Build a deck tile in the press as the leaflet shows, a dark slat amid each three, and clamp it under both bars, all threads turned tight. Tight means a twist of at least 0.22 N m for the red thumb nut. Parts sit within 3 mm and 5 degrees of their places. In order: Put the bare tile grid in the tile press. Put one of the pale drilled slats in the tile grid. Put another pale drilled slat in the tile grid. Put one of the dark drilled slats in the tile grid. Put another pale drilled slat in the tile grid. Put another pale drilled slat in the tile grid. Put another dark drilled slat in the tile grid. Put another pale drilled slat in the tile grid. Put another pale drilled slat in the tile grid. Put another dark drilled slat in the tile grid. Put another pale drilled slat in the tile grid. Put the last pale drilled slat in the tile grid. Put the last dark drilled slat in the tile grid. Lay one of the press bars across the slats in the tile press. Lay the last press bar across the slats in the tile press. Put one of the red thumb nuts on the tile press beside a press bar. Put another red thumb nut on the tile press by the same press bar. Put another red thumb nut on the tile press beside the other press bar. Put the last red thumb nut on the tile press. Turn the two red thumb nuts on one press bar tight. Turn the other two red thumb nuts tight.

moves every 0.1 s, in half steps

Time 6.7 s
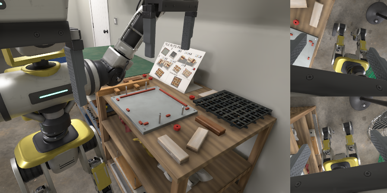C527 R467526291500600500425500434110e397489295 L514520348500600500425500434110e511491415

L510500505499498498500
L518500511499498496500e495498512
L526500517498498494500e491496518
L534498523498496492500e488496523
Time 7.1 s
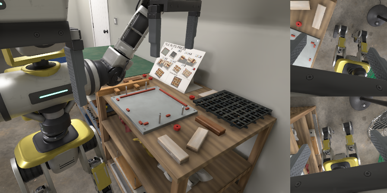C527 R467526291500600500425500434110e397489295 L518520350503600499426501433110e510491418

L544498528500496492500e487498525
L551498536499494490500e486498529
L556498545499494490500e486500536
L561498554499494490500e483500541
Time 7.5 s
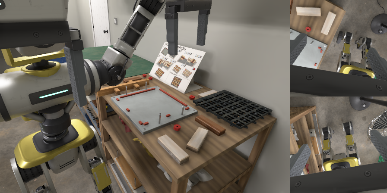C527 R467526291500600500425500434110e397489295 L529519358510600499429506430110e507491424

L564500564499494490500e480502544
L567504573500492487500e479506548
L568506584501492489500e480510550
L566510592501494491500e479512553
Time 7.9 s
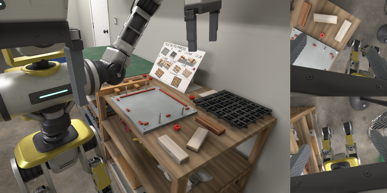C527 R467526291500600500425500434110e397489295 L541520372517599499433510427110e503492435

L563516602502496493500e477516553
L559522607502496493500e477520555
L553530611503496495500e477524555
L546540615504498499500e479526553
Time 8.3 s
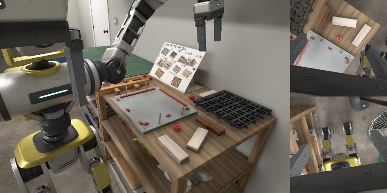C527 R467526291500600500425500434110e397489295 L556525397522598500436514424110e498497447

L538548616e480530550
L532556611503500503500e481534548
L525564607504502505500e485536545
L516570600504506507500e486538542
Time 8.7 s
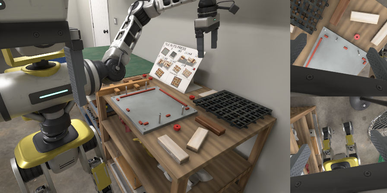C527 R467526291500600500425500434110e397489295 L563537422519598501435514425110e494504458

L510574591502508508500e487538540
L505578582502508508500e488540537
L500580573503510510500e491538532
L496580562501512510500e494538527
